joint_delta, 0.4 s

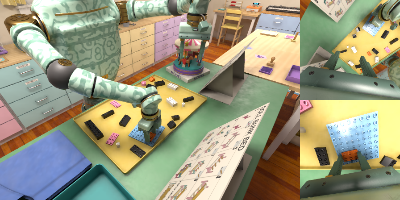R joints 86 6 -108 58 113 -79 62, 556 -50 29, 0 2 -100, -24 97 2, 44. L joints 106 27 -81 73 141 -131 37, 571 176 330, 0 0 -100, -84 -54 1, 63. Torso joints 305. Base. Camera 883 -385 598, -55 56 -62, 72 69 -1

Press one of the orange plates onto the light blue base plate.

R476482497459490511483491 L499495501487499497493500 T499 B500500500
